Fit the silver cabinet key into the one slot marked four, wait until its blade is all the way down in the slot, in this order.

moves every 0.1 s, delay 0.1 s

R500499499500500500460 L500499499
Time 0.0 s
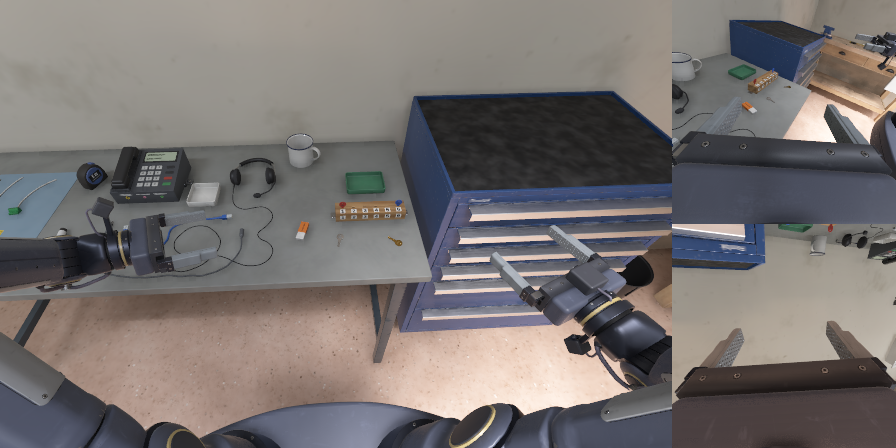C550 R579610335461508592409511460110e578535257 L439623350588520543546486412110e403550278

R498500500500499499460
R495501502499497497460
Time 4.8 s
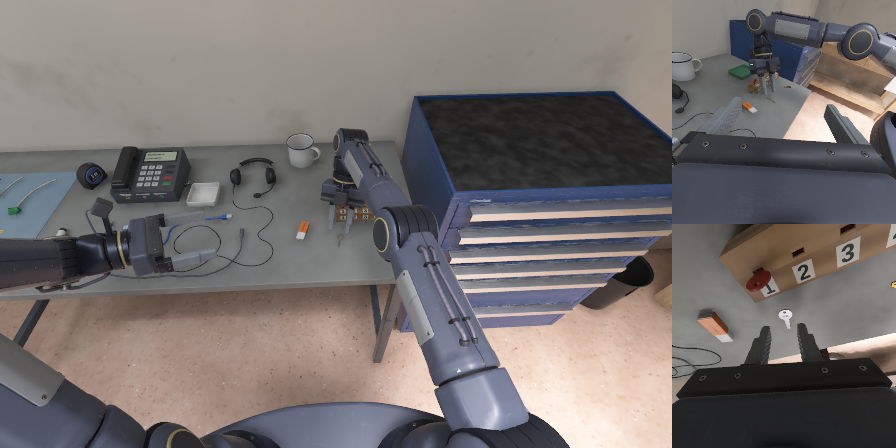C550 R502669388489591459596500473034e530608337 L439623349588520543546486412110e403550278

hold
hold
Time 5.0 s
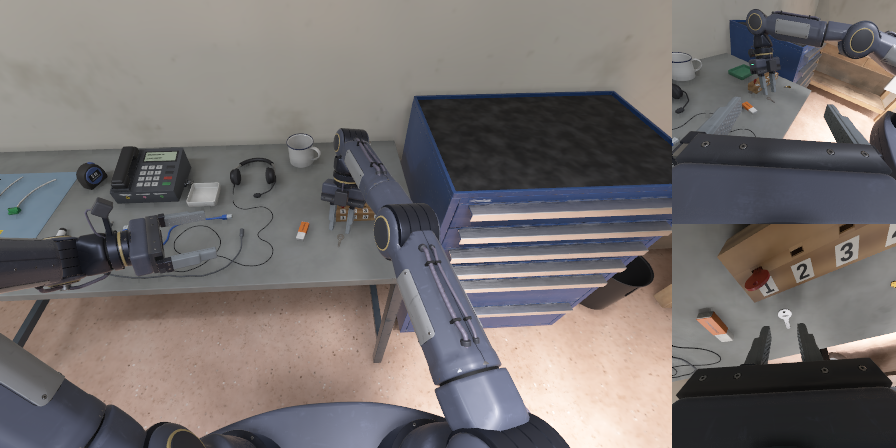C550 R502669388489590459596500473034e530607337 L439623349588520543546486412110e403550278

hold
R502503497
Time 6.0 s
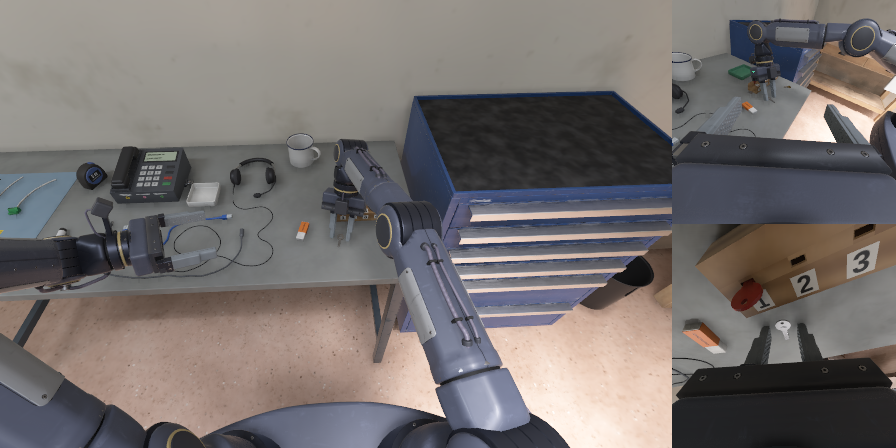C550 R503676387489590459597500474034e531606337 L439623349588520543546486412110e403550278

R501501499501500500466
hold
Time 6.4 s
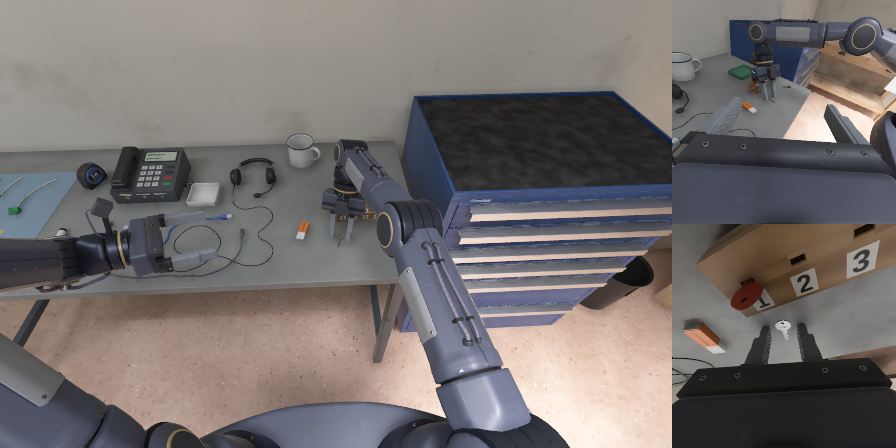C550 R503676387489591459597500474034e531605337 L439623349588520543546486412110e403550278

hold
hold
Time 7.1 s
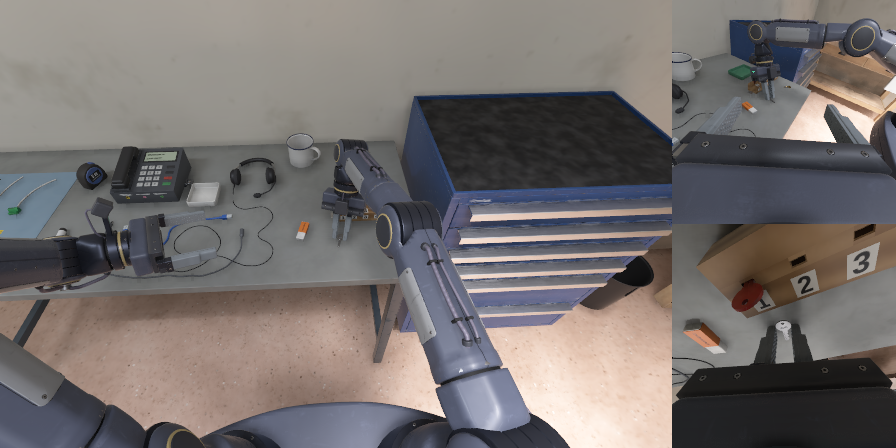C550 R502676387489591459597500474019e531606337 L439623349588520543546486412110e403550278

R502483499506501503500
R503472500511501505500
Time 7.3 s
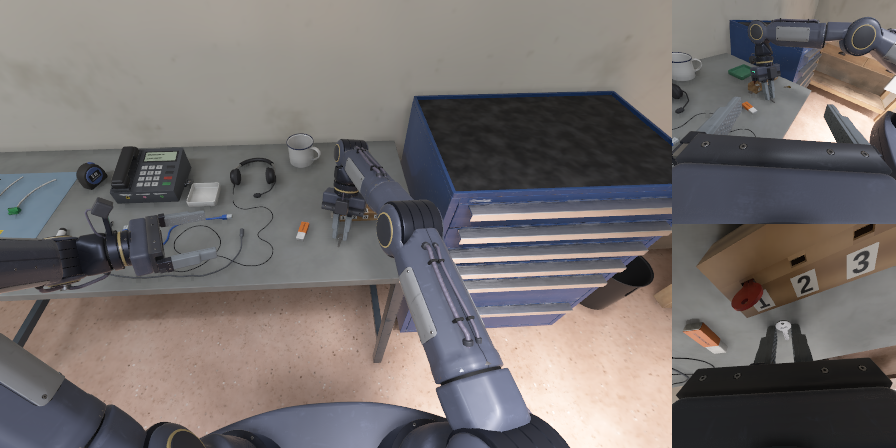C550 R503675387489591460597500474019e531603337 L439623349588520543546486412110e403550278

R504469501515500507500
R505469502518499507500
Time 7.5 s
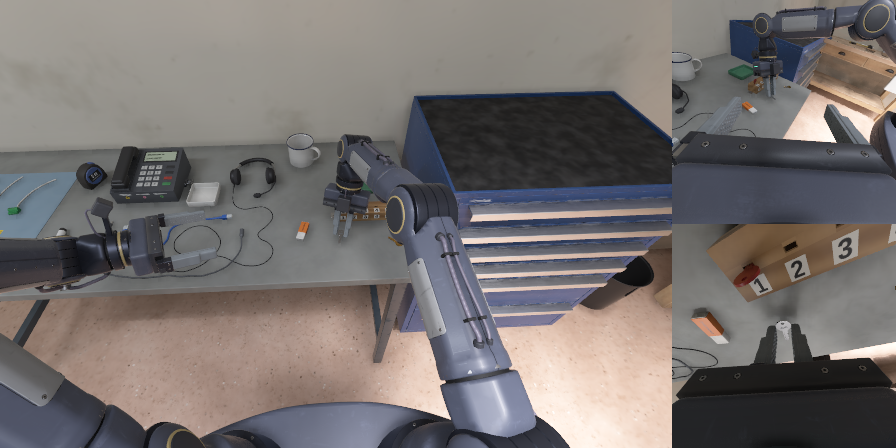C550 R503670387485593467596506473019e535591335 L439623349588520542546486412110e403550277

R508473504518499506500
R509478505518499505500
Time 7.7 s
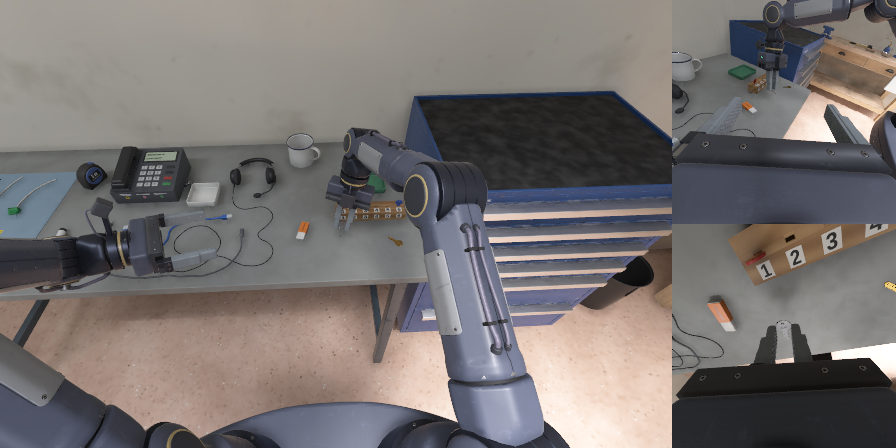C550 R504663388480596480596514475019e539578331 L439623349588520542545486412110e403550278

R511480507518499505500
R512484508518499504500
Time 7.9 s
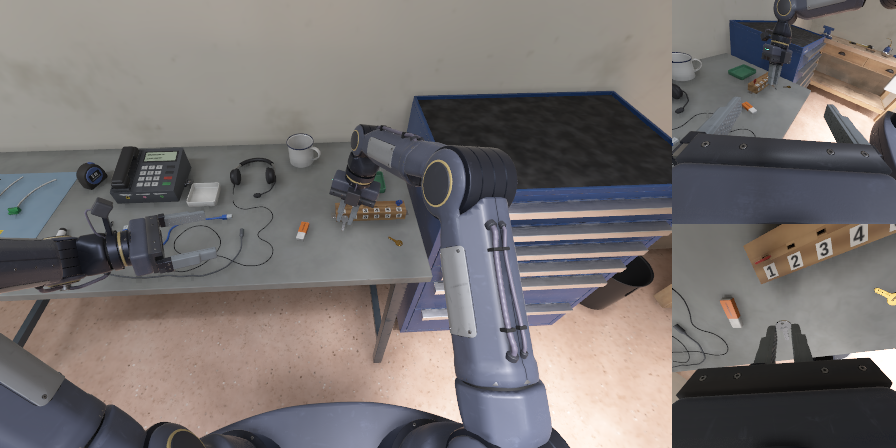C550 R506659389477597492595521478019e543569326 L439623349588520542546486412110e403550278

R513487510518498503500
R514490510519498502500
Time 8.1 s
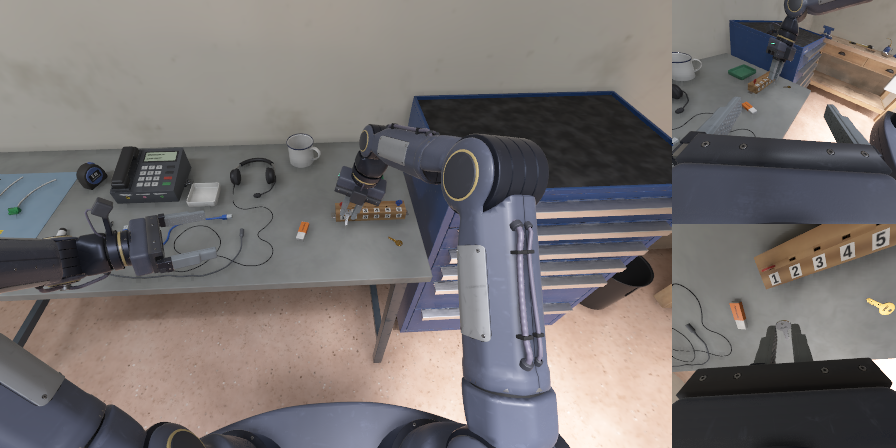C550 R508655391473596505595527482019e547563322 L439623349588520542546486412110e403550278

R515492511519498502500
R515494511519499501500
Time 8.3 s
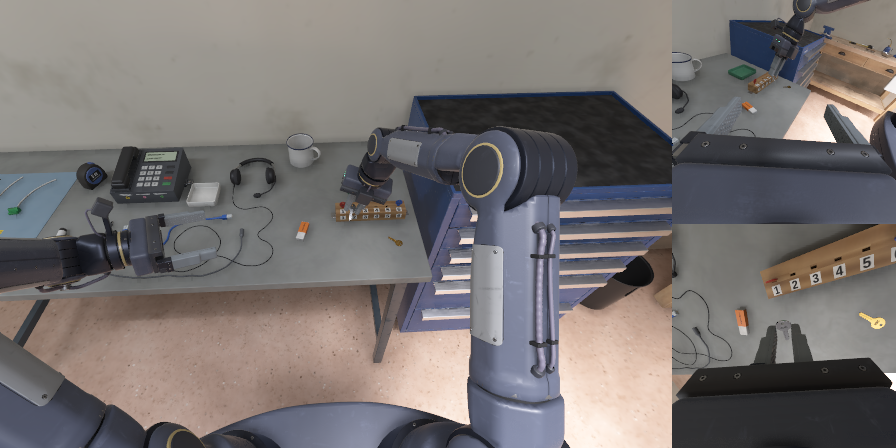C550 R511653393472594518594531488019e551559319 L439623349588520542546486412110e403550278

R516496513519499499500
R516498513519499498500
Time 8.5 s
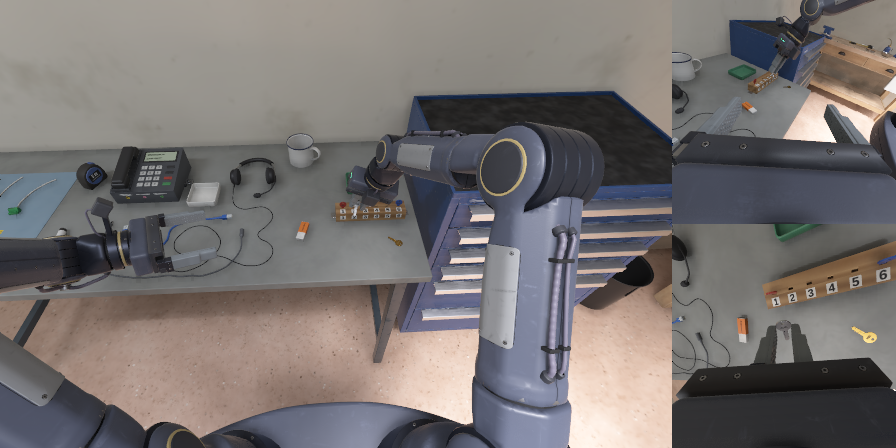C550 R514652396470591530594533493019e554556316 L439623349588520542546486412110e403550278

R516499513519499498500
R515500512518500498500
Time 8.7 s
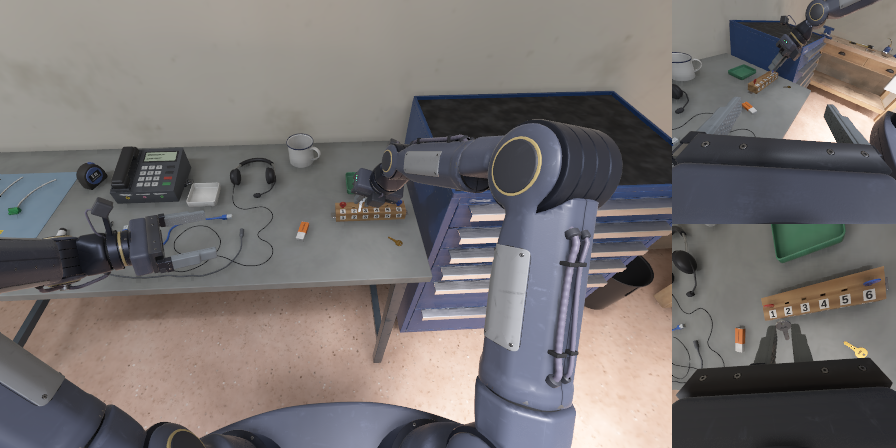C550 R517652399472586542595532499019e556555315 L439623349588520542546486412110e403550278

R515502512519501497500
R514503511519502496500
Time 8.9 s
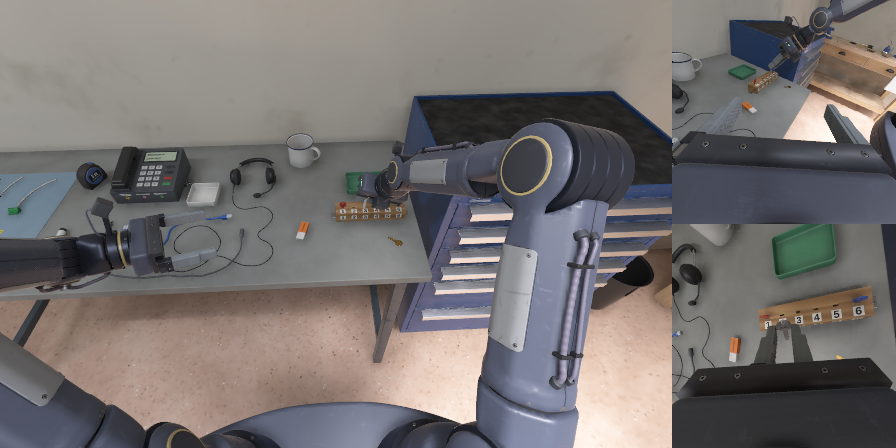C550 R520652402473580553595531503019e558554314 L439623349588520542546486412110e403550278

R513504510518502496500
R511505509518502495500
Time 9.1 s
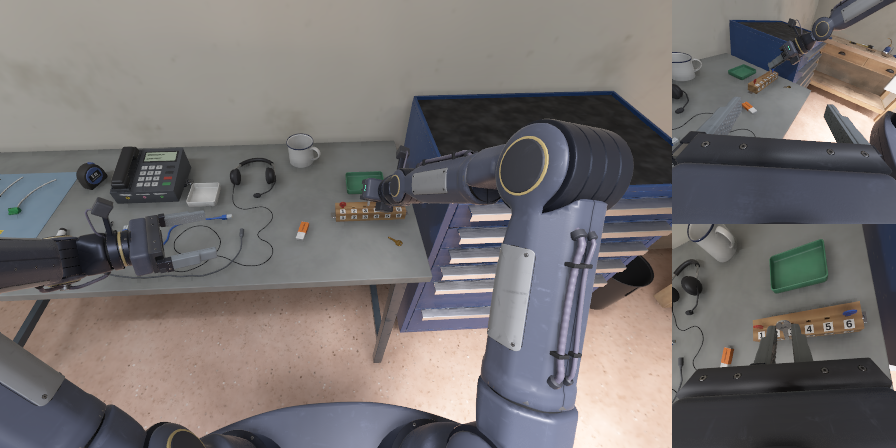C550 R523653404475573564596527506019e557555315 L439623349588520542546486412110e403550278

R509506508518503495500
R508507507518505495500
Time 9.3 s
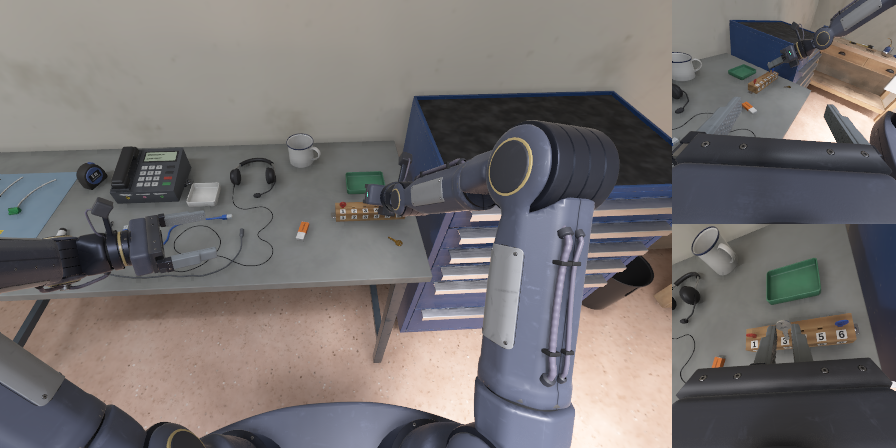C550 R525654407478564573597523508019e554556316 L439623349588520543546486412110e403550278

R507507505517505495500
R505506503514504495500
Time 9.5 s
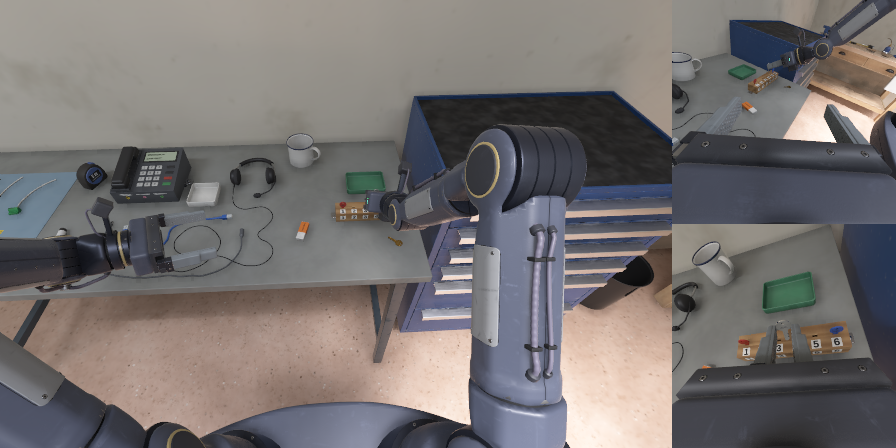C550 R527656408483555582598519508019e548558318 L439623349588520543546486412110e403550278

R503506502510504496500
R502505500505502498500
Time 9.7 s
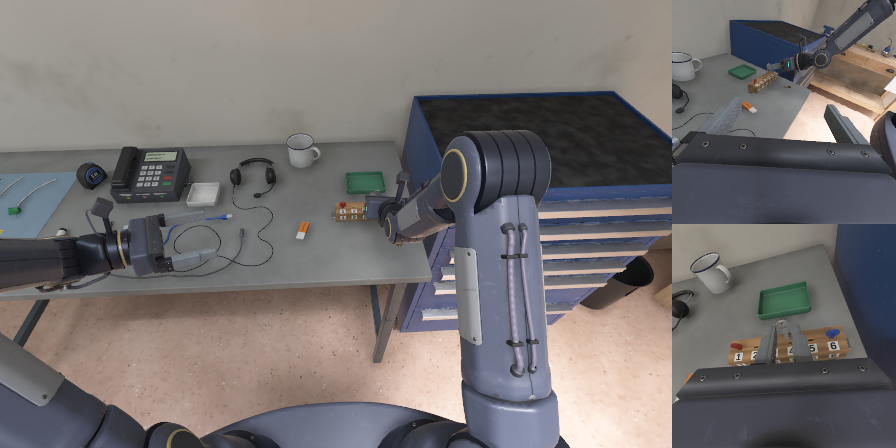C550 R528657409487546588599514507019e543561321 L439623349588520543546486412110e403550278

R501506499
R501506499
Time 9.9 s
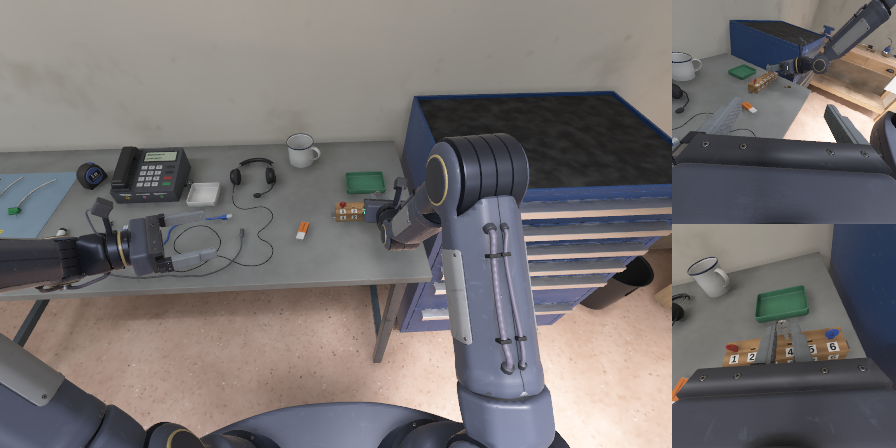C550 R528658410490543590599512505019e540563322 L439623349588520543546486412110e403550278

R500504500
hold
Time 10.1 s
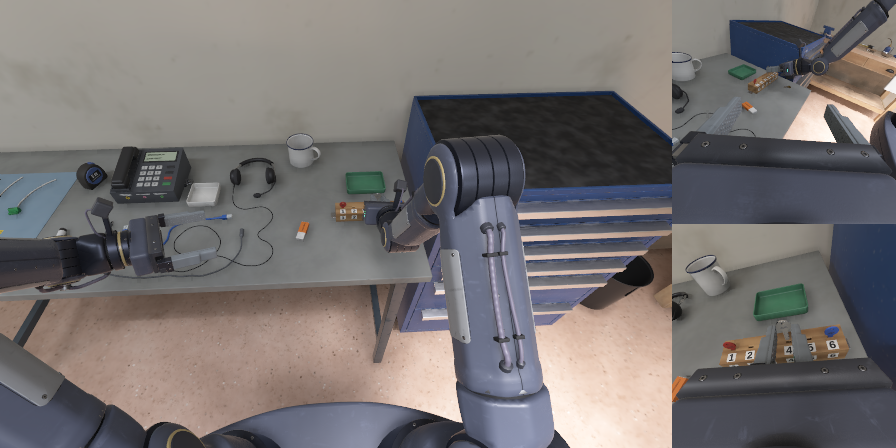C550 R528660409490543590599512506019e540564323 L439623349588520543546486412110e403550278

R501500499
hold
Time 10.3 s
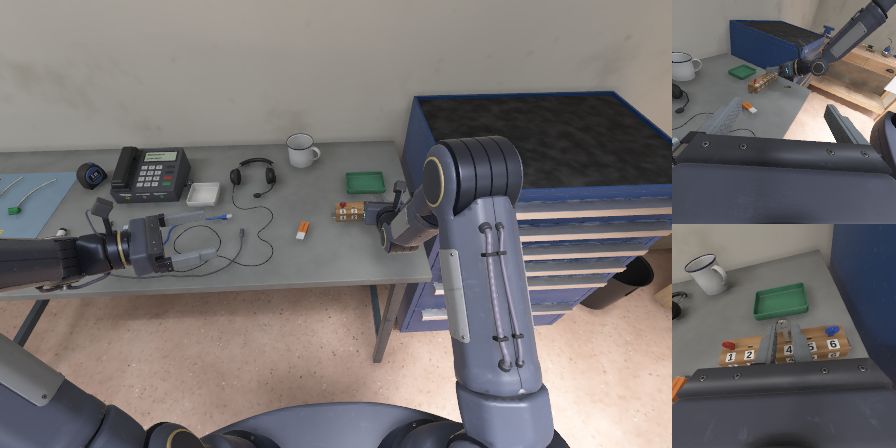C550 R528661410490543590599512506019e540565323 L439623349588520543546486412110e403550278

hold
hold
hold
R500499499
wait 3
R501500500
R501501501501500500500
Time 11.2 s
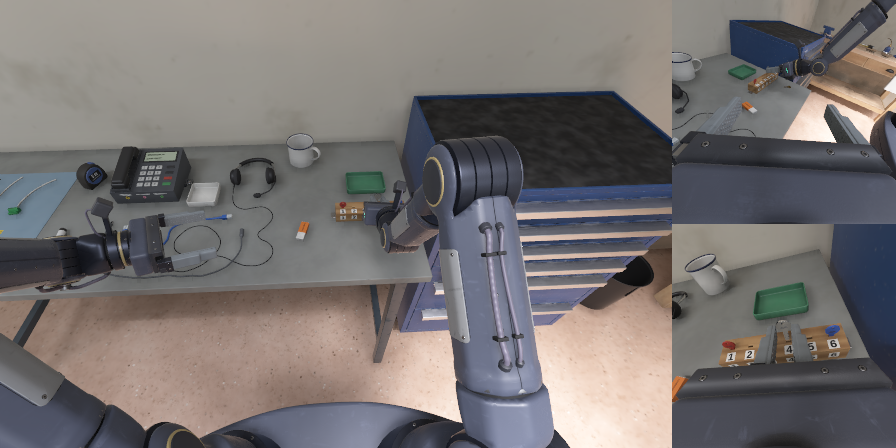C550 R528660410490543590599512506019e540565323 L439623349588520543546486412110e403550278

hold
R500501500
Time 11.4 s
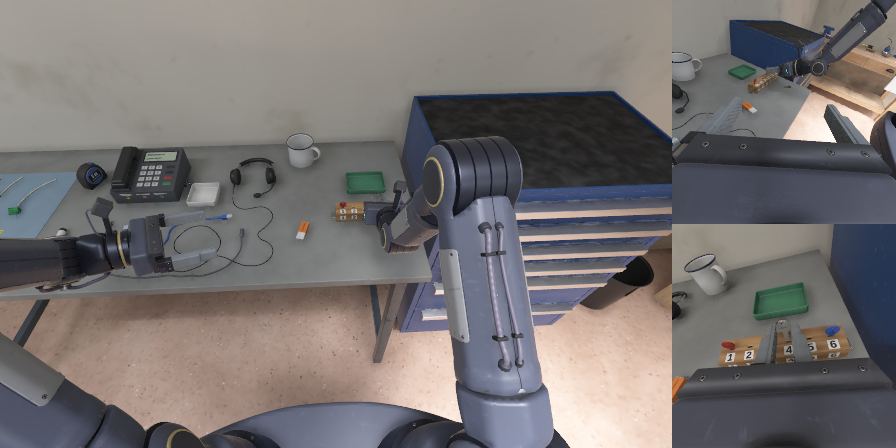C550 R528661410490542590599512506019e540565323 L439623349588520543546486412110e403550278

R500502499
R501503499
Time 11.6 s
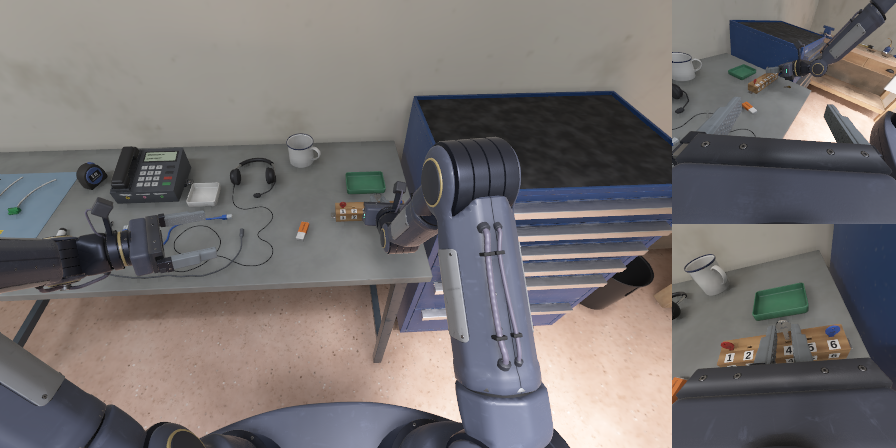C550 R528661410490542590599512506019e540566324 L439623349588520543546486412110e403550278

R501502499
R501502499
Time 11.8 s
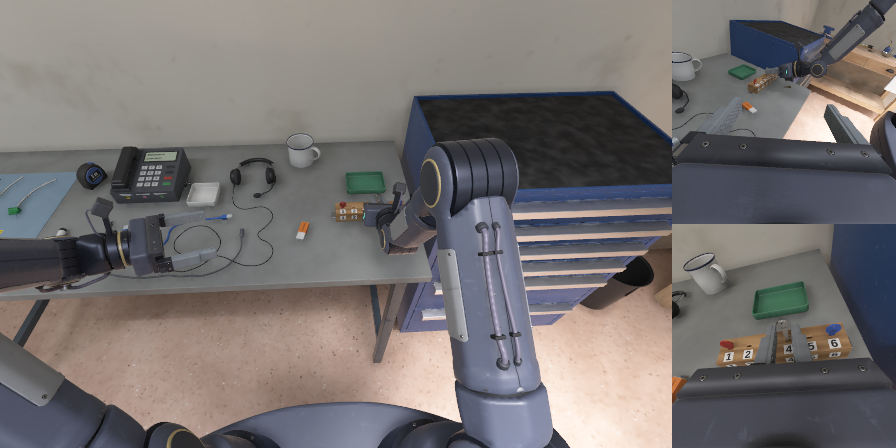C550 R528662410490542590599512506019e540566324 L439623349588520543546486412110e403550278

hold
hold
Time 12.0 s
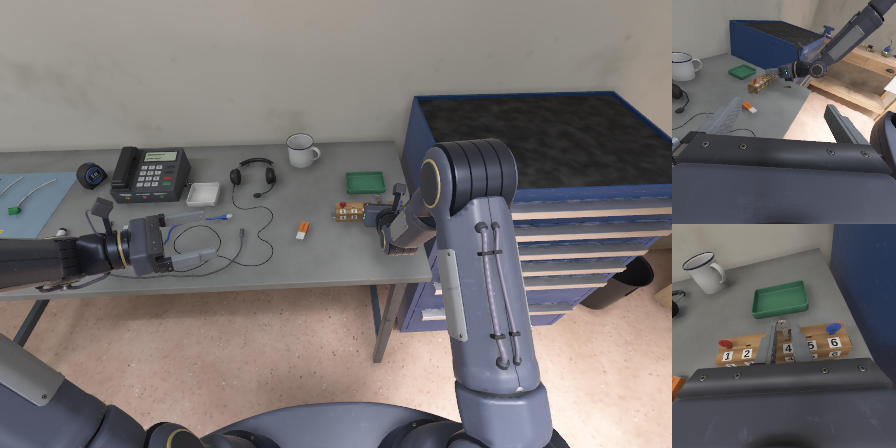C550 R528663410490542590599512506019e540567324 L439623349588520543546486412110e403550278

hold
R500502499
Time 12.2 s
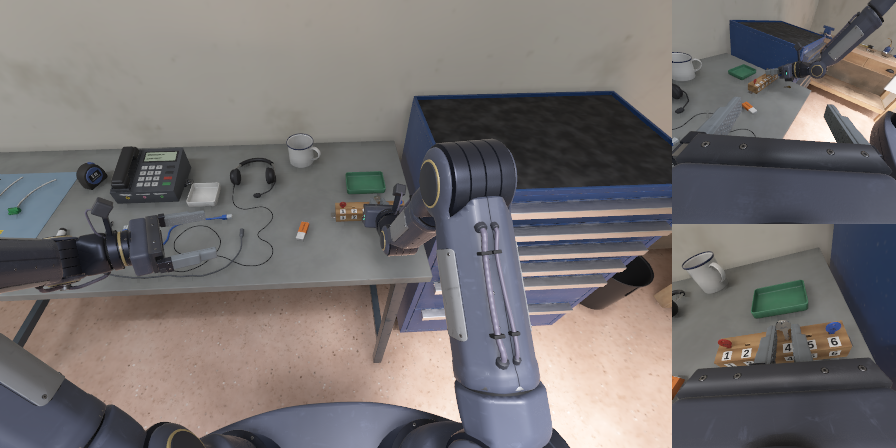C550 R528663410490542590599512506019e540567325 L439623349588520543546486412110e403550278

R500504499500501500500
R500506499
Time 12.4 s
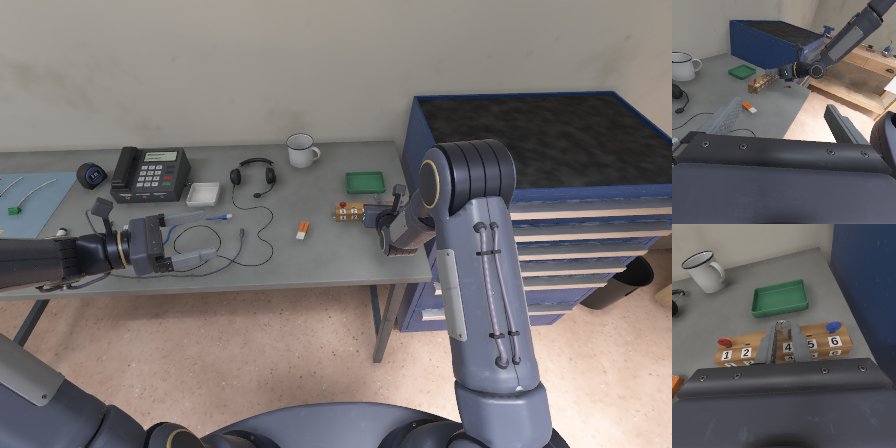C550 R528663410490542590599512505019e540567325 L439623349588520543546486412110e403550278

R500506499
R501506499
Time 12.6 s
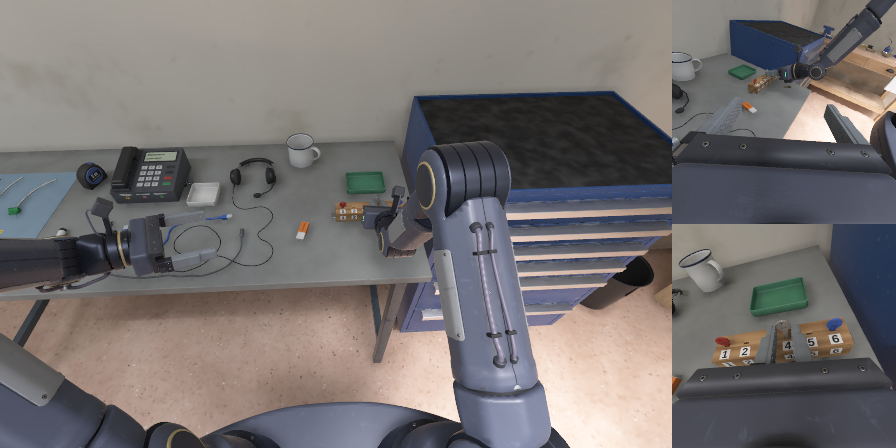C550 R528665410491542590599512505019e539568325 L439623349588520543546486412110e403550278

R501504499
R501502499
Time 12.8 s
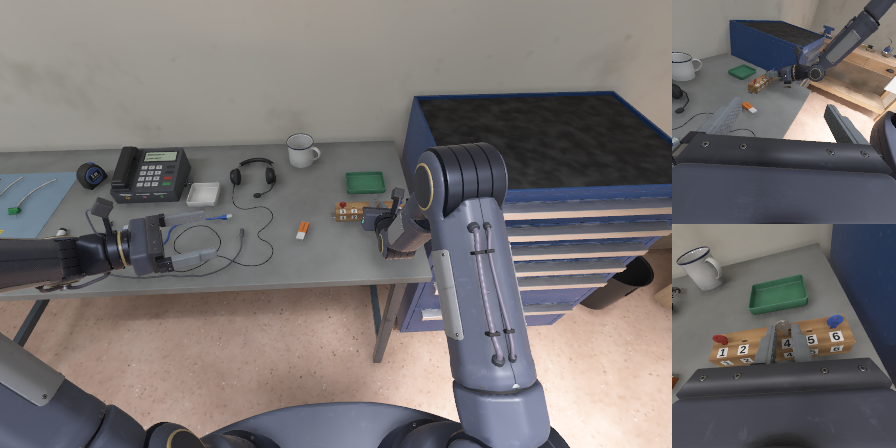C550 R528666410491542590599512505019e539569326 L439623349588520543546486412110e403550278

hold
hold
R501500499499500500514
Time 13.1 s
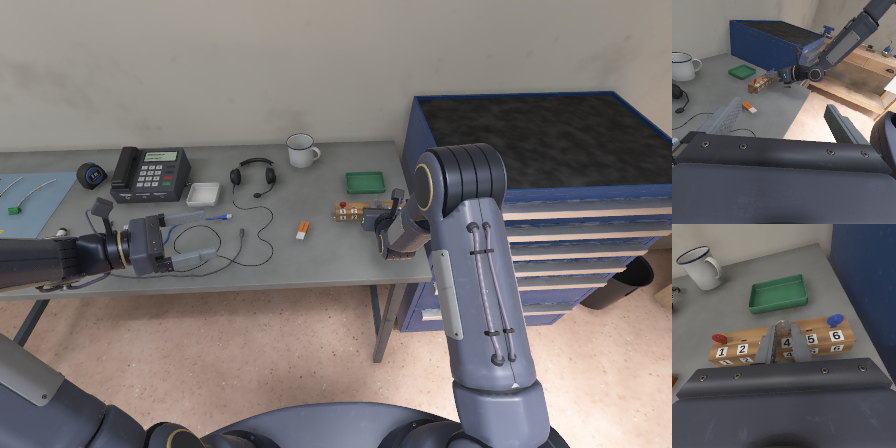C550 R528666410491542590599512505019e539570326 L439623349588520543546486412110e403550278

hold
hold
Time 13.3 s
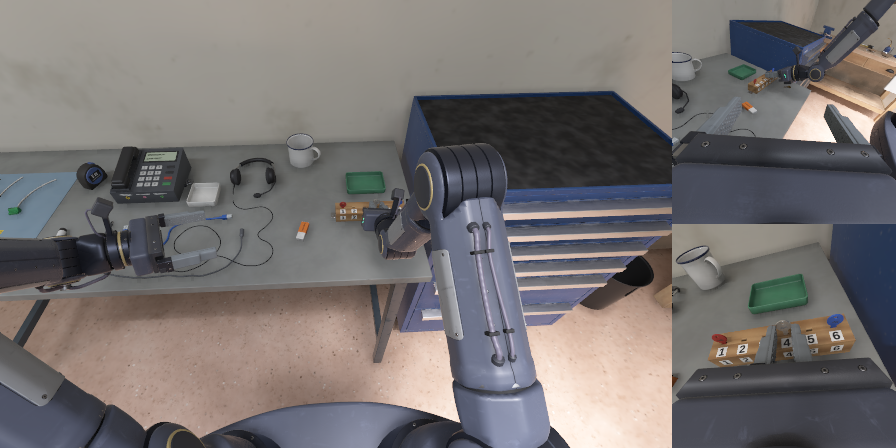C550 R528666410491542590599512505019e539570326 L439623349588520543546486412110e403550278

hold
R503501499500500500500
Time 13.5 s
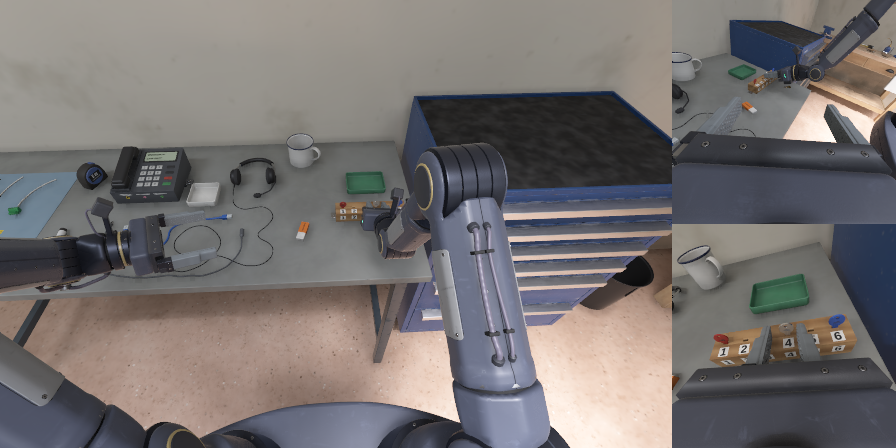C550 R528666410490542590599512505032e539569326 L439623349588520543546486412110e403550278

hold
R503498498
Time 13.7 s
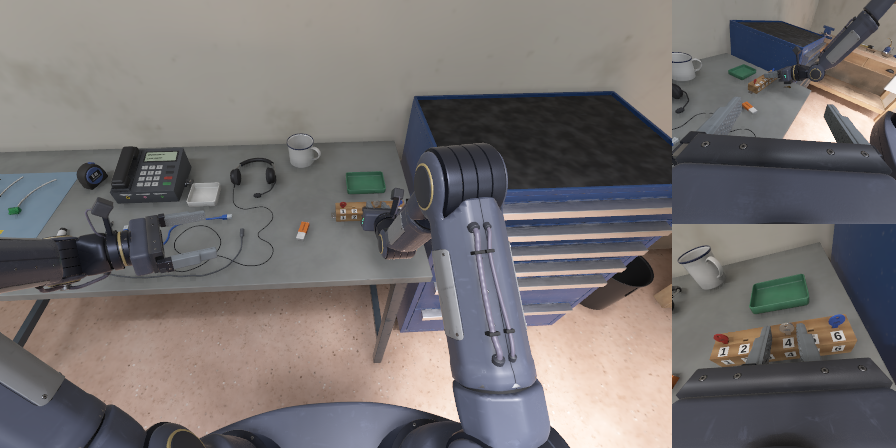C550 R528666410490542590599512505032e539570326 L439623349588520543546486412110e403550278

R503493497
R502484495497500500500
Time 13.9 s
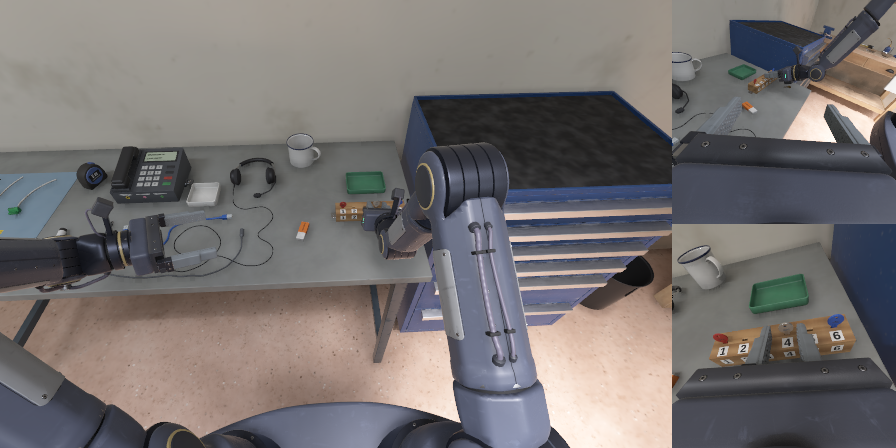C550 R528666410490542590599512505033e539569326 L439623349588520542546486412110e403550278

R501476491493500499500
R501472488489500499527
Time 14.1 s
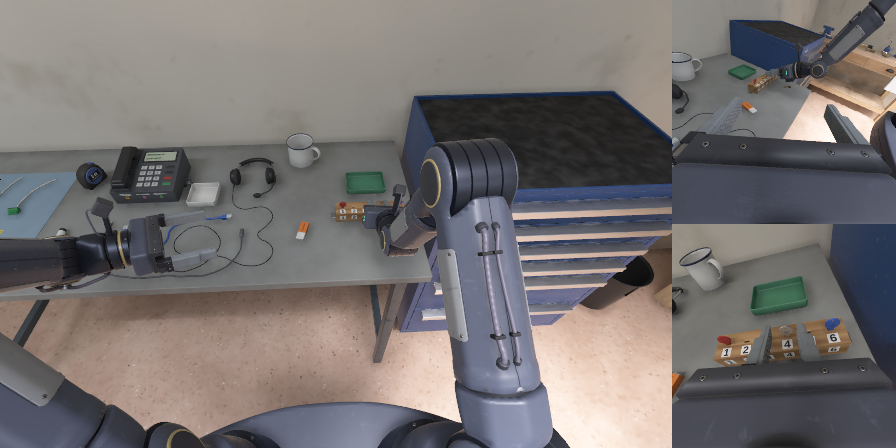C550 R528662408490545589599511505033e540566324 L439623349588520542546486412110e403550278

R502473486485500498500
R503473486482500498500
